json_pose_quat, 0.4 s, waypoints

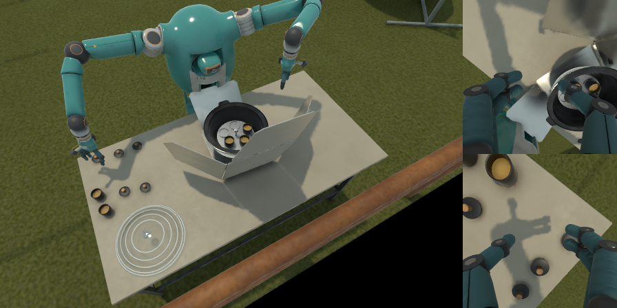R 386 -663 111, 17 -13 -98, -67 -74 -2, 72, tips 0 -45 145, 12 44 147, -12 44 146. L 386 312 333, 0 0 -100, 82 -58 0, 51, tips 0 35 146, 12 -33 147, -12 -34 147. Base. Camera 1190 -216 1185, -50 16 -85, 31 95 0
{"right": {"position": [0.386, -0.663, 0.111], "rotation": [0.032, 0.927, -0.359, 0.105], "gripper": 0.072, "thumb": [0.000, -0.045, 0.145], "index": [0.012, 0.044, 0.147], "middle": [-0.012, 0.044, 0.146]}, "left": {"position": [0.386, 0.312, 0.333], "rotation": [0.003, -0.888, -0.460, 0.000], "gripper": 0.051, "thumb": [0.000, 0.035, 0.146], "index": [0.012, -0.033, 0.147], "middle": [-0.012, -0.034, 0.147]}, "base": [0.000, 0.000, 0.000]}

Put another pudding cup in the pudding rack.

{"right": {"position": [0.387, -0.711, 0.098], "rotation": [0.036, 0.914, -0.390, 0.111], "gripper": 0.073, "thumb": [0.000, -0.046, 0.145], "index": [0.012, 0.045, 0.147], "middle": [-0.012, 0.045, 0.146]}, "left": {"position": [0.386, 0.312, 0.332], "rotation": [0.000, -0.888, -0.460, -0.001], "gripper": 0.052, "index": [0.012, -0.034, 0.147]}}
